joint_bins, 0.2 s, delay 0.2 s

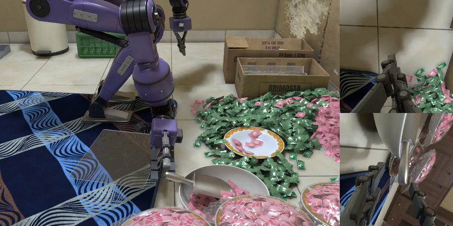R joints 38 53 -63 65 -7 -88 70, 261 -617 123, 4 -95 -31, 16 -29 94, 55. L joints 99 69 -127 129 12 -58 -133, 341 220 216, 9 2 -100, 96 25 9, 0. Torso joints 19. Camera 276 -1444 745, 0 88 -47, 100 0 0

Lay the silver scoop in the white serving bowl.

125 133 129 144 128 118 127 109 128 128 128 128 128 128 128 0 128
